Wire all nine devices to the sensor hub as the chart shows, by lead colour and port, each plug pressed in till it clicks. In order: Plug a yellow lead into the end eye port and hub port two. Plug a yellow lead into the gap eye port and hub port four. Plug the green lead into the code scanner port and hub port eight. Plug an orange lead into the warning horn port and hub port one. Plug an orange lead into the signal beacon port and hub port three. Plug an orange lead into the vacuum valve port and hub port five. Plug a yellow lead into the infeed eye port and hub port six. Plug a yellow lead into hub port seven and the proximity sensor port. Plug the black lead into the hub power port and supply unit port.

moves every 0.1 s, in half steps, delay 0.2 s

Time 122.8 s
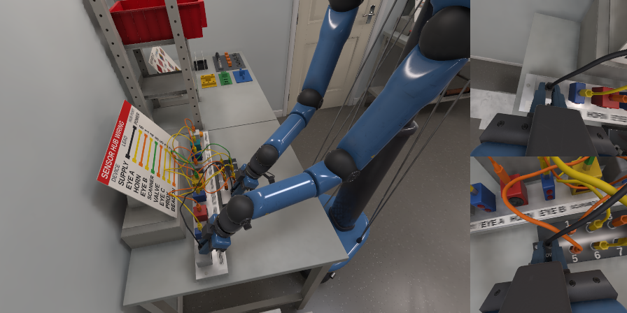C546 R482692383444582491484500599016e564630449 L458681323443582491484500599016e565627358

R500528500500500498500 L500528500
R500530500 L500532500
R500524500
hold
R500514500 L502512500
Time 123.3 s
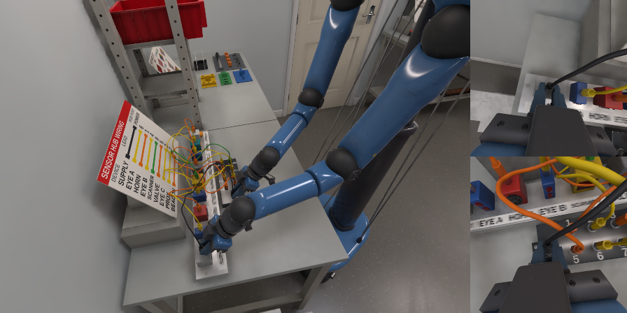C546 R482695383441580490483500599016e564630449 L458684323442581490484501599016e565627358

R500504500 L502504500
R500502502 L502502500
hold
L502502500
hold
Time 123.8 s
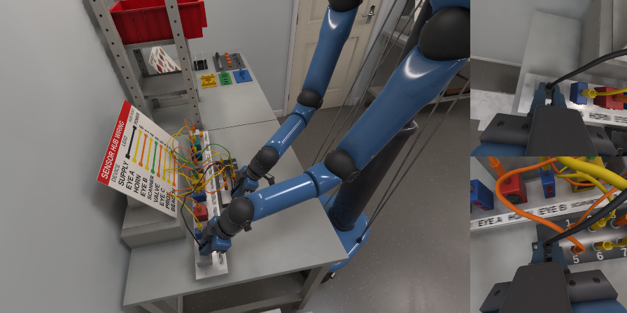C546 R482695383443582490483500599016e564630450 L457684323443582491484500599016e565628358

L500500500500500500500
hold
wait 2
R502502500500500500512 L500500500500500500512
hold
hold
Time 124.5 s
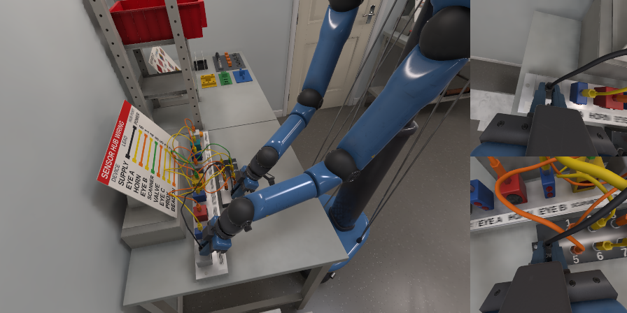C546 R482695383443582490483500599016e564630450 L457684323443582491484500599016e565627358

hold
R500500500
hold
hold
R502492500 L502492500
R504482502 L506484501500500498500
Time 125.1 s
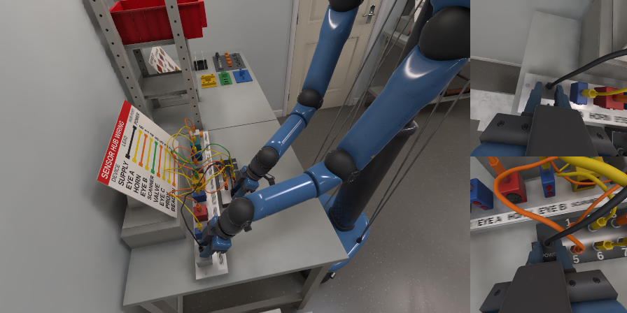C546 R482695383443582490483500599028e564630450 L457684323443582491484500599028e565627358

R508468501 L510472503
R512456503 L512458503
R514438503 L514442503
R516422503 L516432503
R516410505 L520432504
